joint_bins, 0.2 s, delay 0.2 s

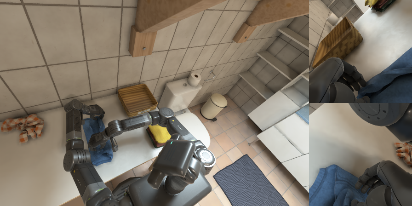R joints 80 5 -87 92 69 -57 9, 405 165 46, 2 -3 -100, 21 98 -3, 20, tips 15 29 124, 21 65 125, 4 65 125, -12 65 122, -28 67 109. L joints 67 12 -34 42 79 -86 -80, 617 98 31, 4 -14 -99, 5 99 -13, 18, tips 15 -30 124, 21 -63 125, 4 -64 125, -12 -64 121, -27 -66 109. Torso joints 247. Base. Camera 30 235 994, 45 -47 -76, -48 -84 23

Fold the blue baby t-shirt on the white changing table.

123 134 131 132 127 138 124 83 128 126 128 128 130 128 128 130 128 128 130 128 128 130 128 131 127 123 131 121 126 134 78 128 130 128 128 126 128 128 126 128 128 126 128 128 126 128 128 128 128 128
